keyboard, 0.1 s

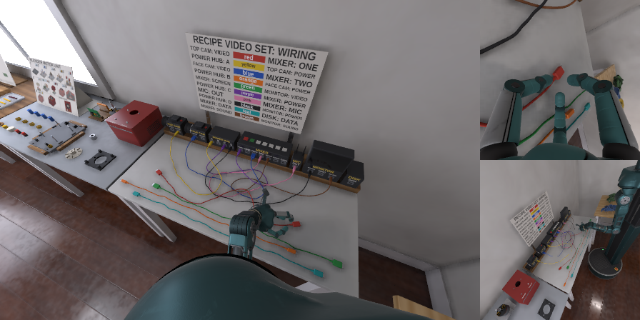R 179 691 269, 84 54 6, 33 -42 -85, 29, tips 0 -23 152, 20 11 153, -20 12 152. Base. Head -18 50. Camera 734, 0 76 65, 100 0 0

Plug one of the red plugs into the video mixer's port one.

> d11 f3 w1
